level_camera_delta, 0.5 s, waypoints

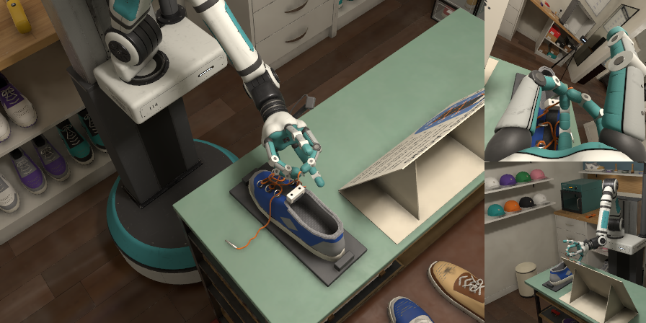R 48 930 622, 31 15 -94, -93 24 -27, 3, tips 0 -9 133, 93 -30 143, 7 7 133, -6 7 133, -94 -31 143. Base. Camera 1114, -7 81 58, 100 8 0

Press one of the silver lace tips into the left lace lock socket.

R492510488489493497497t500504497i500500500m497497497r503496497 B500500500
